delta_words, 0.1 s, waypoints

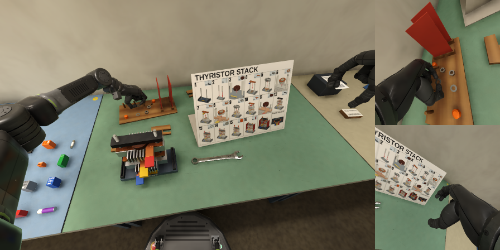R 404 248 302, 0 100 0, 0 0 100, 62, tips 15 8 124, 23 85 125, 6 85 126, -10 41 66, -21 39 59. L -248 529 541, 0 100 1, -76 1 -64, 6, tips 18 -31 107, 19 -61 108, 6 -44 66, -10 -40 59, -22 -41 54. Base. Head 0 48. Camera 564, 0 79 62, 100 0 0

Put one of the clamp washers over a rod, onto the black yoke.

R up 1 tipaway 0 open 1t500500500i501500500m501500500r500500499l500500499 L up 12 ccw 1 tipleft 1 close 4t500498498i501504498m500500500r500498500l500500500 B500500500 E501500
